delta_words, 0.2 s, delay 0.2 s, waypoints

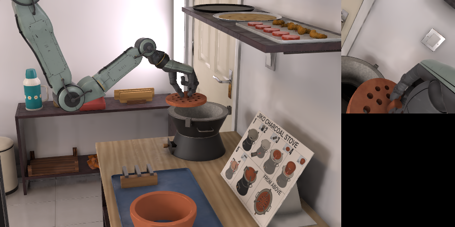R 61 549 1831, 20 98 6, 95 -21 25, 10, tips 20 42 148, 31 73 150, 7 69 149, -13 51 67. Base. Camera 860, 0 33 94, 100 0 0

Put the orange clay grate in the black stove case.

R right 40 down 20 away 90 tipaway 1 cw 6 close 10t504534485i497483494m500486493r500500500 B500500501
